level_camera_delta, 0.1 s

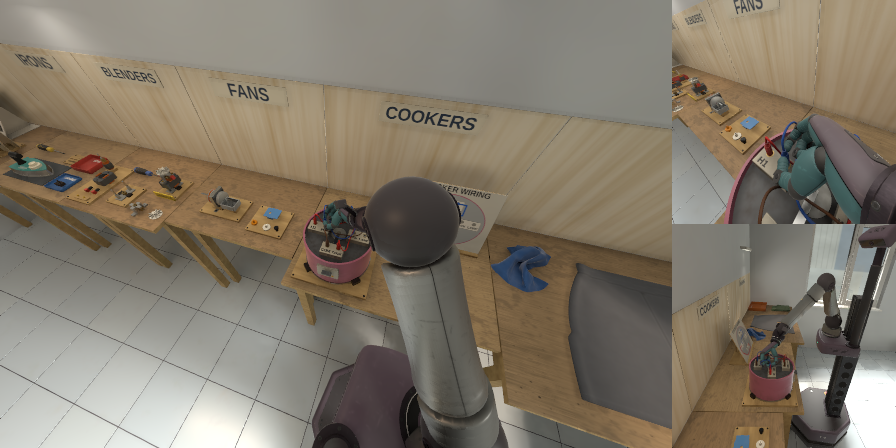R -43 605 488, -68 74 -2, -4 -2 100, 1, tips 17 35 107, 18 59 109, 7 43 74, -10 40 66, -22 39 60. Base. Camera 794, 0 78 62, 100 0 0

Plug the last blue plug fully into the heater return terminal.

R500500500500500500499t501509494i502489493m500500499r500500499l501500498 B500500500
